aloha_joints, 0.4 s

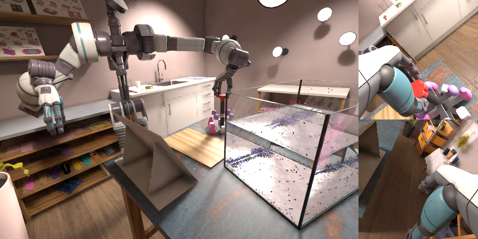R joints -2 44 14 140 38 -87 25, 447 -363 251, 0 0 -100, 100 0 0, 119, tips 21 -14 152, 30 130 154, 6 130 155. L joints 85 74 -89 98 103 -109 -149, 466 528 240, 0 -1 -100, 99 11 0, 44, tips 22 -26 153, 30 -90 155, 4 -90 155. Torso joints 552. Camera 1262 -200 470, -84 42 -34, 47 88 -7
[1.487, 1.299, -1.546, 1.703, 1.798, -1.904, -2.597, 0.37, 0.022, -0.026, 0.153, 0.030, -0.090, 0.155, 0.004, -0.090, 0.155, -0.040, 0.771, 0.241, 2.449, 0.668, -1.522, 0.442, 1.00, 0.021, -0.014, 0.152, 0.030, 0.130, 0.154, 0.006, 0.130, 0.155, 0.552]

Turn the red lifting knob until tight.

[1.487, 1.297, -1.547, 1.702, 1.795, -1.906, -2.592, 0.50, 0.021, -0.019, 0.153, 0.030, -0.100, 0.154, 0.006, -0.100, 0.155, -0.041, 0.770, 0.242, 2.449, 0.668, -1.521, 0.441, 1.00, 0.021, -0.014, 0.152, 0.030, 0.130, 0.154, 0.006, 0.130, 0.155, 0.553]
